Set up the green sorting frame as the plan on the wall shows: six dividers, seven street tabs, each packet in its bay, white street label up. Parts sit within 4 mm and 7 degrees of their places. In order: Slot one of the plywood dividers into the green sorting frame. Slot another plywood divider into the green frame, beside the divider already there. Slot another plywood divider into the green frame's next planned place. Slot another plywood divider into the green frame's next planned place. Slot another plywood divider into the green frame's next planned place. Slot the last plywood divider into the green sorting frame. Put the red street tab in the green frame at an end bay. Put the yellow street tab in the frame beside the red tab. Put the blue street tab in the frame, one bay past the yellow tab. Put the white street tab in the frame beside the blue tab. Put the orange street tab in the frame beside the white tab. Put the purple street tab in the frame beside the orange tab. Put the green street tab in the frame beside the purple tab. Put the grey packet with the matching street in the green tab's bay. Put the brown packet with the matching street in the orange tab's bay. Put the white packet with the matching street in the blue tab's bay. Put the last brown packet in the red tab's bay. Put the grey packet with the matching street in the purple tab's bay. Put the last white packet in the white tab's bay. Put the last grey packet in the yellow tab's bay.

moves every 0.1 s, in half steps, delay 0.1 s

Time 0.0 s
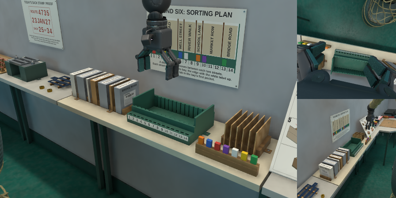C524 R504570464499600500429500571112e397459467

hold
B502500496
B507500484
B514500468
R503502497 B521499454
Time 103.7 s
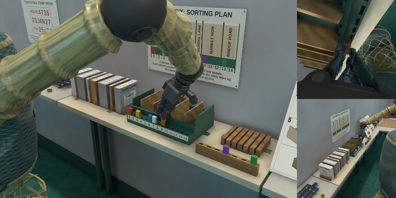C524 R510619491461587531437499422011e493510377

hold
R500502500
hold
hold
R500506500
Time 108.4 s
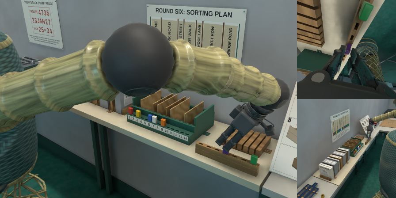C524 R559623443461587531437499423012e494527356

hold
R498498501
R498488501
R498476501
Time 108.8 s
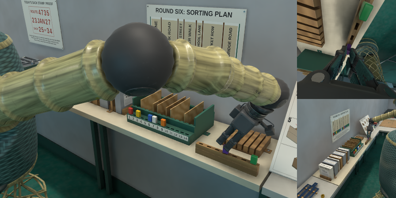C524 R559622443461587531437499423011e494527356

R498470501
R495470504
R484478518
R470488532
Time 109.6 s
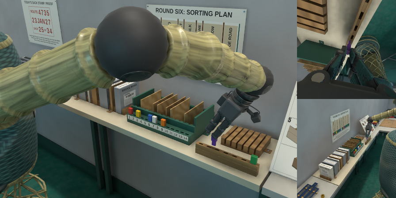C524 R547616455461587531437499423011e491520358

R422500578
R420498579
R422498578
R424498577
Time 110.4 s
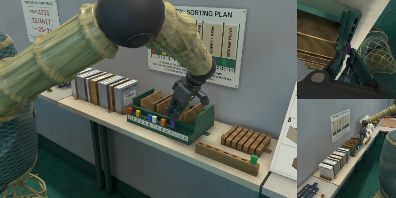C524 R516616486461587531437499422011e491510373

R491506510
hold
hold
hold
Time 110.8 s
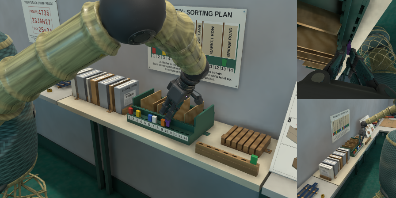C524 R514617488461587531437499423011e492510374

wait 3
R502502499
R502504499502498499500
R500508500
R496512502
R496512502
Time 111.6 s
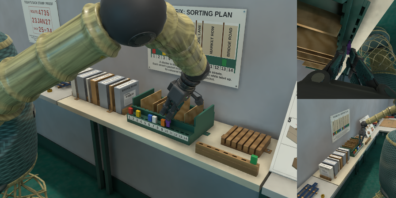C524 R514618487461586532437500422011e492511373

R500510500
hold
hold
hold
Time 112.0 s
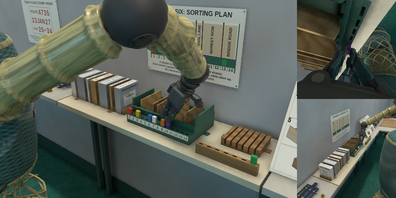C524 R514620487461586532437500422011e493512374

R498506501
R498514501
R500514500
R500508500500500500510
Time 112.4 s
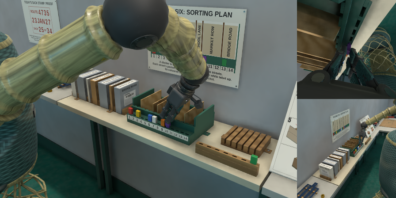C524 R514621488461586532437500422011e493513374

R500504500500500500507
hold
hold
R498498501
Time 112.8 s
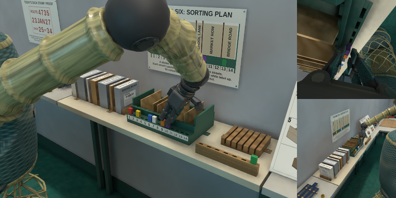C524 R514623488461586532437500422018e494513374

R498488501
R500478500
R502470499
R507468495
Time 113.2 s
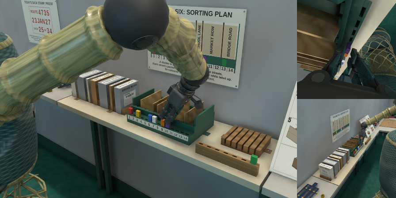C524 R514620487461586532437500422018e492511373

R521476483
R537486465
R554494447
R568498435e500526459
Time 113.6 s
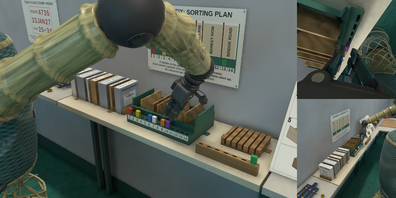C524 R519615483461586532437500422018e491511370

R575500430
R576502427
R575502430
R577500429
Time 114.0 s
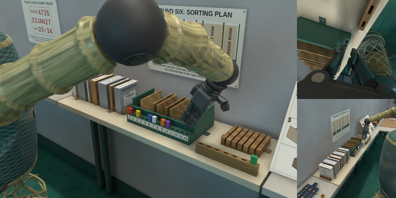C524 R536615466461586532437500422018e491518360

R577498429497502499500
R576500427
R574500428
R575500430
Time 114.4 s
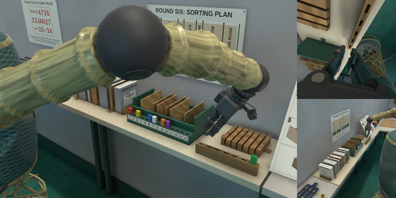C524 R554615450461586532437500423018e492523357

R575500430
R573502431
R566500440
R555502451
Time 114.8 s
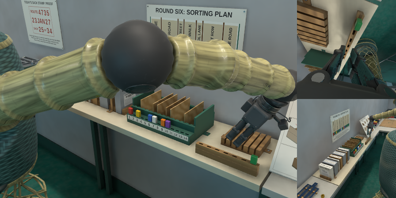C524 R570615435461586532437500423018e495528358

R538504467
R519506483e508514503
R508504494e504510500
hold
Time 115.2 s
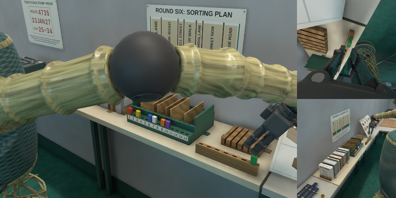C524 R577616428461586532437500423018e497532359

hold
hold
hold
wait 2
R498510501
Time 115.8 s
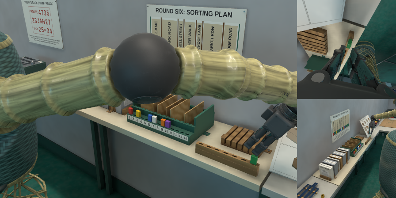C524 R577617428461587531437500423018e497532359

R498522501
R497528499
R500526500
R500514500
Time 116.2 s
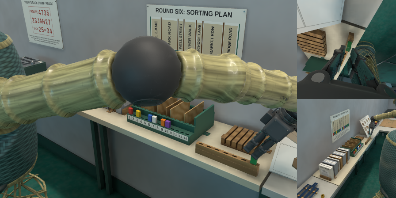C524 R577622428461587531437500423018e498534359

hold
hold
R498498501498500501482
hold
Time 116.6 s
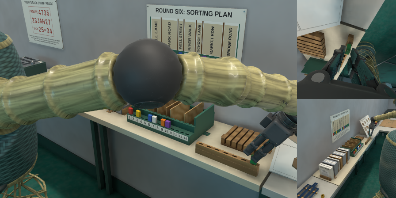C524 R577623428461587531437500423018e498534359

hold
hold
R498494501
R499484503
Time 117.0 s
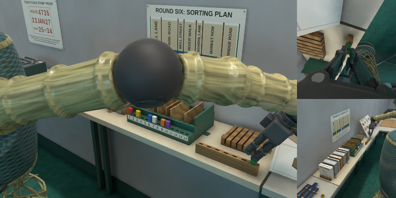C524 R577622428461587531437499423011e498534359

R499474503
R498468501
R492472508
R481484521
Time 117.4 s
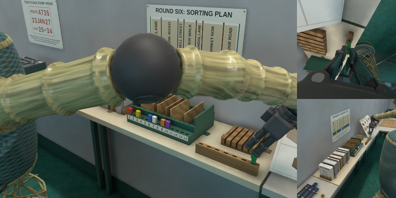C524 R577617428461587531437499423011e497532359

R463492537
R448496552
R435496564
R428498571e489480494
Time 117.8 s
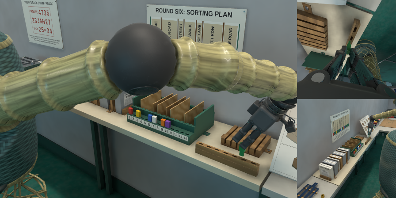C524 R566616439461587530437499423011e494526358

R426498572
R426498572
R425498574
R423498575
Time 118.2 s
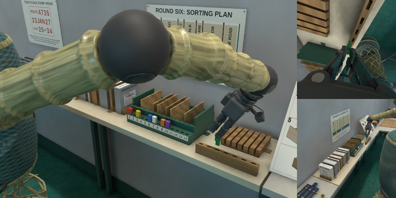C524 R552616453461587531437499423011e493522358

R424498573
R426498572503500501500
R431500570
R440500559
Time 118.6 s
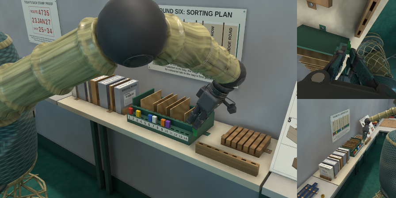C524 R534616470461587531437499422011e492516364

R454502545
R472504527
R488506514
R496504506
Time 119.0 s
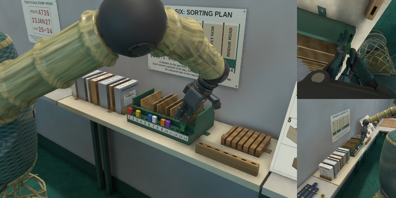C524 R527617477461587531437499423011e492514367

hold
hold
hold
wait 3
R500502500498500501500
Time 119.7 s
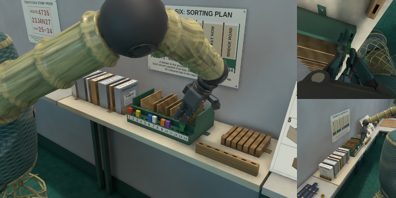C524 R527617477461586531437499423011e492514368

R502504499496500502500
R500508500
R496510502
R496510502
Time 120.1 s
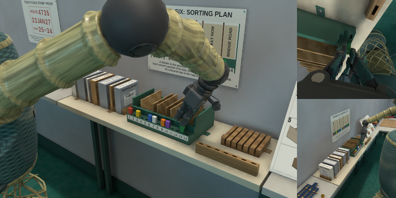C524 R527619477460587530437498423011e493515369

R500510500
hold
hold
hold
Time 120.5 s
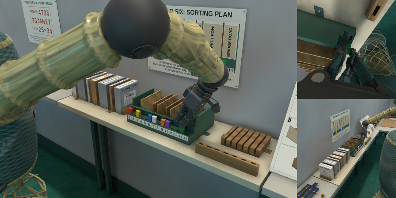C524 R527620477460587530437498423011e493515369

R498506501
R498514501
R500514500
R500510500500500500510
R498504501500500500507
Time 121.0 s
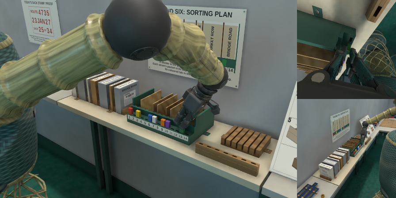C524 R527622477460587530437498422011e494516369

hold
hold
R501496502
R500486500
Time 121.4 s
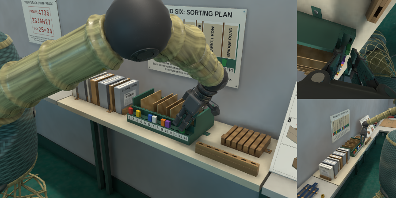C524 R527623477460587530437498422018e494516369

R500472500
R498446501e486482488
R499422503e481474486
R501410502
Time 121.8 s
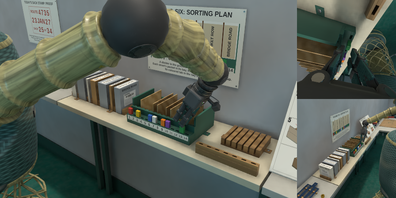C524 R527617477460587530437498423018e492514368

R500414500
R498436501
R500462500
R501484502
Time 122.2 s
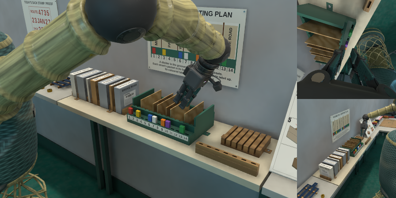C524 R527598477460587530437498423018e487507366

hold
hold
hold
B500500504
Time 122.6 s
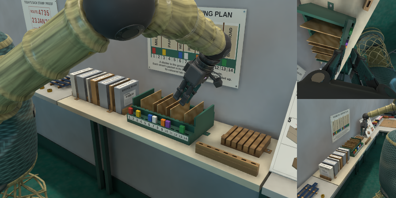C524 R527597478460587530437498422018e487506366

B500500518
B500500536
R499500507 B500500550
B500500557
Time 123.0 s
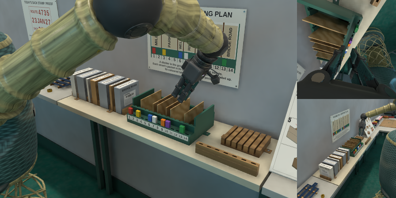C524 R525597491458587527443498418018e495507380

B500500557
B500500549
B500500535
B500500516
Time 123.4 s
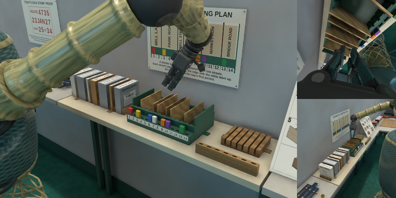C524 R517597516454587521455498411018e503506399

R500500496
hold
hold
hold
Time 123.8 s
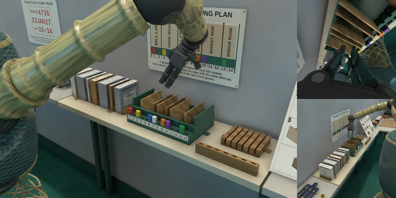C524 R515597521454587519458498409018e504507403

hold
R499498498
hold
hold
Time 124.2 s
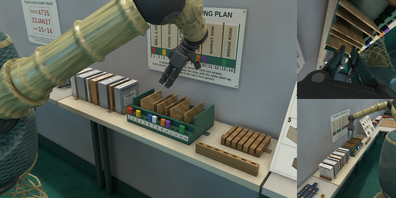C524 R515597520454587519458498409018e504507403

hold
R494496502498504501500
R492494506497508499500
R485494511495516498500
R476494514492524497500
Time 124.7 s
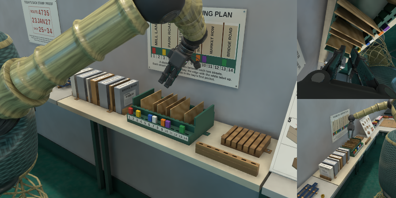C524 R514596521455587520454497411018e503504403

R468496517490530498500
R467498520488534496524
R465500521488536496500
R465500521488536496500
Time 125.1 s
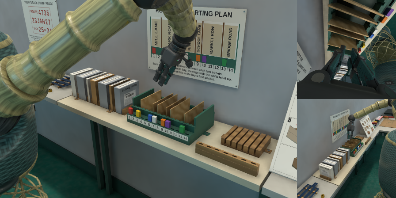C524 R508596525462590523434491425032e496494408

R465498521488536496500
R465498521488536496500
R466500518490534496500
R465498519490534496500
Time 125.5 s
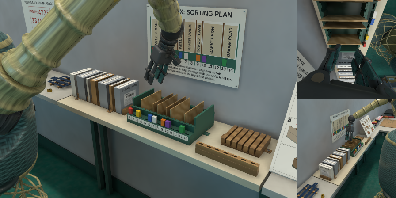C524 R500596529471593524416487447042e487483416

R465498519488536496500
R465498521488536496500
R465500521488536496500
R467500520488536496500
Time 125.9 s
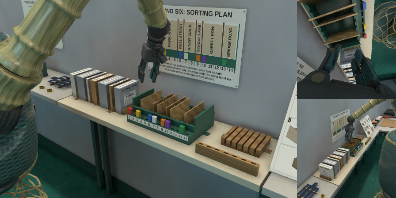C524 R493596534480595522405486473042e473472428

R465500519488534498500
R463500520488534498500
R465500519488536496500
R467498520488536496500
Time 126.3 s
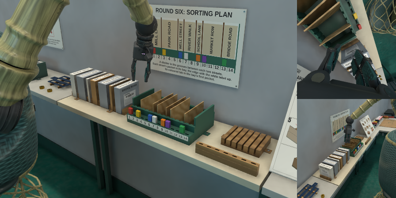C524 R485596538487598517401487501042e458464442

R465498521488534496500
R467500520488534496500
R466500518488536496500
R465500519488536496500
